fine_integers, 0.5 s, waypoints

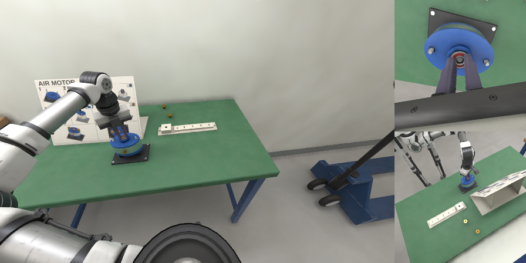R 715 225 131, 0 0 -100, 43 -90 -1, 14. Camera 251 -14 545, 72 -12 -69, -16 -99 0
71501,22506,13062,-30608,-6867,47,1374

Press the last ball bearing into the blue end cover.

71509,22556,11156,-30632,-6881,-51,1375
